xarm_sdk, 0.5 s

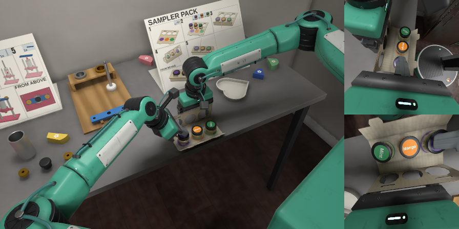R 591 -140 18, 0 1 -100, 29 96 1, 97. L 546 -45 52, -17 -60 -78, -96 28 -1, 0. Camera 109 334 716, 56 -43 -71, -65 -76 -5
right.set_servo_cartesian([590.9, -140.0, 18.4, 179.7, -0.1, 163.4])
right.set_gripper_position(750)
left.set_servo_cartesian([546.2, -45.2, 52.4, -179.3, -38.7, -106.7])
left.set_gripper_position(0)

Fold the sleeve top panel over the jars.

right.set_servo_cartesian([574.3, -135.4, 32.7, 179.9, -0.3, 163.7])
right.set_gripper_position(748)
left.set_servo_cartesian([546.4, -45.4, 42.8, -179.6, -38.1, -106.5])
